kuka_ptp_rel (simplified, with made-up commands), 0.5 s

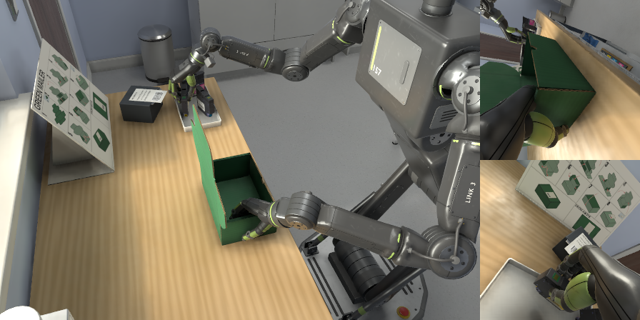R joints 22 34 13 82 -146 74 170, 529 -478 873, 1 1 -100, 100 -9 1, 14, tips 16 32 124, 21 61 126, 4 60 125, -13 58 122, -27 58 109. L joints 20 30 -33 101 -125 55 108, 493 104 824, 55 -2 -83, 1 100 -1, 5, tips 14 -38 124, 20 -58 123, 3 -58 125, -13 -58 122, -28 -58 109. Torso joints 454. Base. Camera 684 717 1641, -21 -72 -66, -96 29 -1

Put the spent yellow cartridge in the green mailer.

R: PTP_REL {A1 4.96, A2 2.56, A3 1.99, A4 7.59, A5 0.48, A6 12.81, A7 3.33}
R: GRIP(0.0)
L: PTP_REL {A1 -0.02, A2 -0.02, A3 -0.01, A4 -0.10, A5 0.06, A6 -0.09, A7 -0.11}
L: GRIP(0.0)
